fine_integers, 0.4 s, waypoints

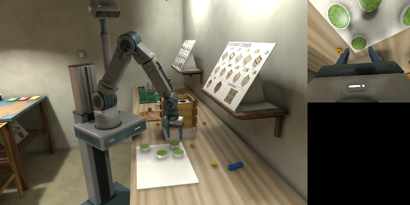R 417 185 76, -6 17 -98, -94 -34 0, 60. Base. Camera 1078 -683 615, -65 70 -29, 74 67 -6
41651,18537,7624,-24789,17362,2212,6020,0,0,0

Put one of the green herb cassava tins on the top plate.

41604,18446,7253,-24777,17370,2181,6020,0,12,1
